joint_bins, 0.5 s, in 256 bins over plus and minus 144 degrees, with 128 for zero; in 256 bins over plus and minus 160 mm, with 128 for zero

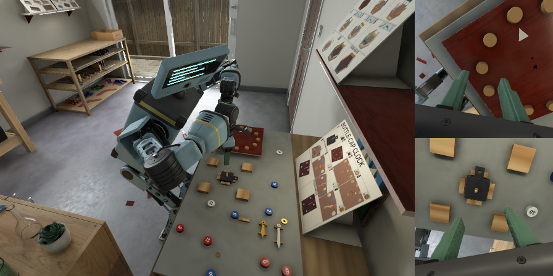R joints 152 52 -95 121 -65 98 -134, 407 -224 1011, -1 -1 -100, 40 -92 1, 60. L joints 144 42 -91 132 112 -90 136, 352 147 959, 0 1 -100, 72 -70 -1, 44. Torso joints 328. Base. Camera 513 -904 1606, -21 78 -59, 97 24 -3

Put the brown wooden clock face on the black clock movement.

128 128 128 128 128 128 128 139 128 128 128 129 127 129 131 103 128 128 128 128
